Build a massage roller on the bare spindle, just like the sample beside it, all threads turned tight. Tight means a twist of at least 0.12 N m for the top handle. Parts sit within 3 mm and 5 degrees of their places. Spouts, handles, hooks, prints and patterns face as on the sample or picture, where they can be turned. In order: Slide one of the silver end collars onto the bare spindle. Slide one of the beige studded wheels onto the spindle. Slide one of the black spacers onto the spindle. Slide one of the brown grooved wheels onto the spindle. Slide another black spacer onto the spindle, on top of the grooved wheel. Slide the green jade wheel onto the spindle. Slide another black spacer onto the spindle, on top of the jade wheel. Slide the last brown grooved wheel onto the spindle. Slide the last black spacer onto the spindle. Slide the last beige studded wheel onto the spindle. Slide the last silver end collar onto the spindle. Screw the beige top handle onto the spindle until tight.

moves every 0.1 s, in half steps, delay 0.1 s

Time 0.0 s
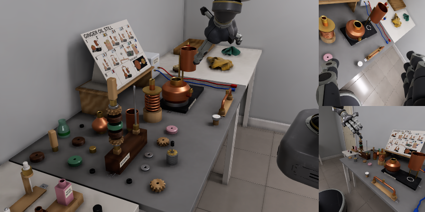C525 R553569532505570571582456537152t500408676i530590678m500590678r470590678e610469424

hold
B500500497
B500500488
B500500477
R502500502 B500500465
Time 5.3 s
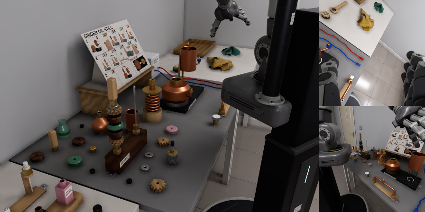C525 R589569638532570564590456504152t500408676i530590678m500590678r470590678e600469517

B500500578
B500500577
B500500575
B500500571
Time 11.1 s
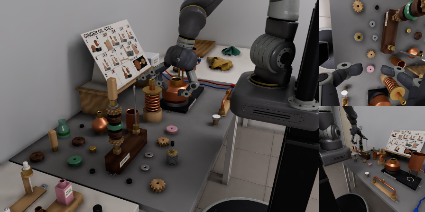C525 R510601495478598500408479533038t500468658i530624658m500529660r470622659e599469506

R501528445507464493500
R498530449507464495500
R493532452505464495500
R491534456505464495500
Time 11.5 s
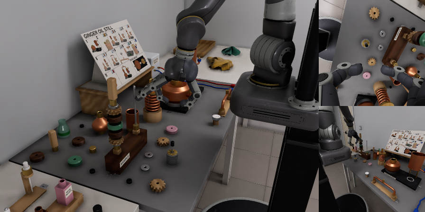C525 R511608483483599500402483505038t500468658i530625656m500529660r470622659e589469501

R484536459507464495500
R479540464507464497500
R472544469505464497500
R468548475505464497500
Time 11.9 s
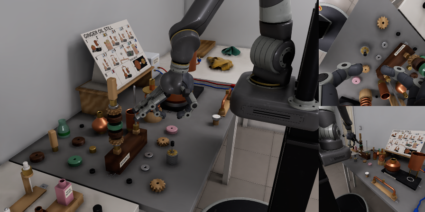C525 R508616474487599502404488476038t500468658i530625657m500529660r470622659e577472493

R463552478507464497500
R460556484507464497500
R459562490506464499500
R456568495506466499500
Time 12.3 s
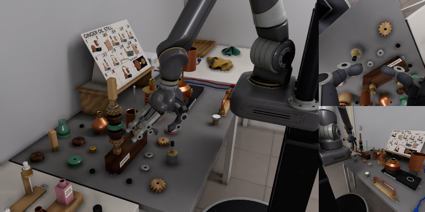C525 R500628468490599504414493449038t500468658i530625657m500529660r470622659e560478485

R456572499506464499500
R457576505506464499500e427554472
R466574509506468501500e437552474
R474566510506474503500e449548480
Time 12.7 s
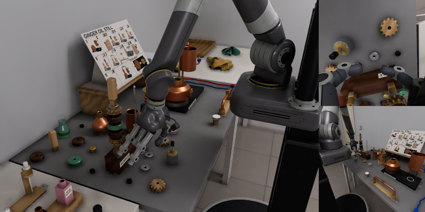C525 R491642468490599506429497429038t500468658i530625657m500529660r470622659e543489478

R482548509504482503500e464536486
R489530506502488502500e479522491
R495512503r500504496
R500502502
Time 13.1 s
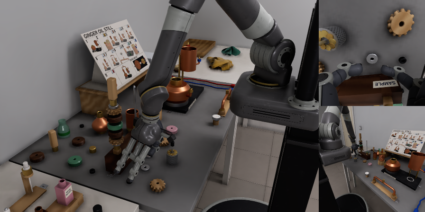C525 R485656470489599508444500417038t500468658i530625657m500529660r470622659e534498475

hold
hold
hold
R500504500500502500500
R498510498500504500500
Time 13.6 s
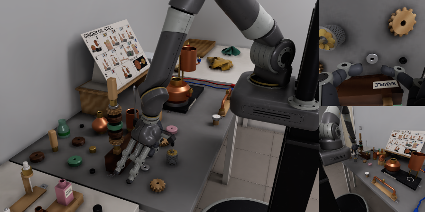C525 R485656470488599508444500417038t500468658i530625657m500529660r470622659e534498475

R498512498500504498500
R498510498500504498500
R498510498500504500500
R500510498
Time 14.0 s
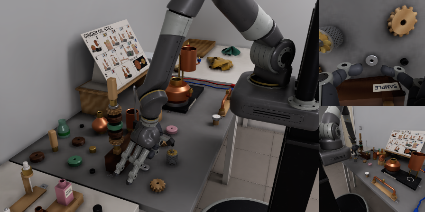C525 R485659470489599508442500419038t500468658i530625657m500529660r470622659e532500474

R500510498500502500500
R498510498
R498512500500502500500
R500512500
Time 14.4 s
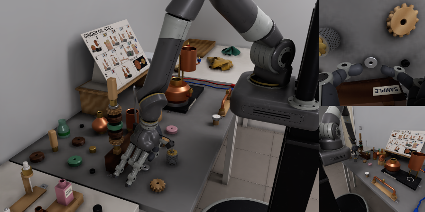C525 R485661469489599509440500420038t500468658i530625657m500529660r470622659e531502472

R500510500
R502510500
R502510500
R500510500
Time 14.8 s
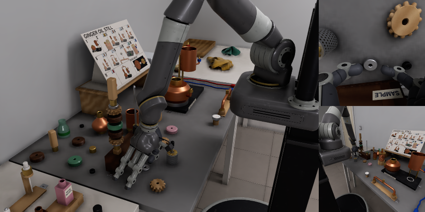C525 R484663469489599509440501420038t500468658i530625657m500529660r470622659e529504471

R498508500
R500508502
R500510502
R500510500
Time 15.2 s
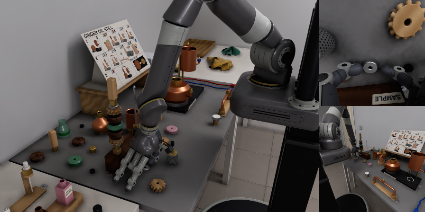C525 R484665469490599509440501420038t500468658i530625657m500529660r470622659e528506471

R500508500
R500500500
hold
Rm500500501
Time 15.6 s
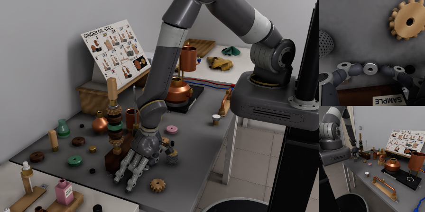C525 R484667469489599508440500420038t500468658i530625657m500529659r470622659e528506471

hold
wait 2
R502498500502500500500t500502500m500499501r500502498
R500496500t500510500m500490500
Rt500512500m500488500
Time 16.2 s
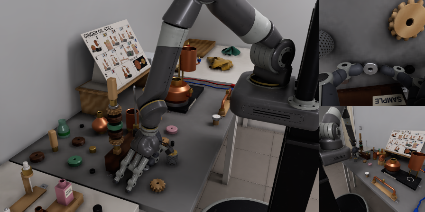C525 R485666469489599509440501420036t500469658i530625657m500528660r470622660e528506470

Rt500511500m500489500
Rt500497499m500498498
Rt500498498i500496504m500495496r500501499
Ri500493506m500494496r500499501
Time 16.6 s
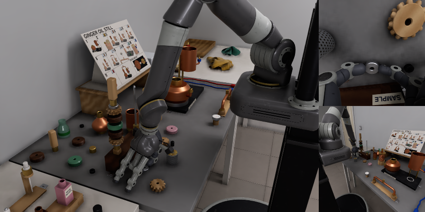C525 R484666469489599509440501420026t500474659i530625657m500523661r470621660e528506470

Rt500503498i500493506m500495498r500497502
Ri500493506r500497502
Rt500504499i500492506m500496499r500497502
R502502502502500500500t500504499m500495499r500493505
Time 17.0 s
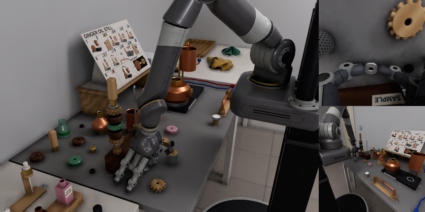C525 R484666469489599509440500420026t500473657i530621660m500522660r470617664e528506470

Rt500505499i500492506m500494498r500492505
Rt500505498m500492497r500492505
R502502502i500492506r500492505
R502500502t500505498r500492505
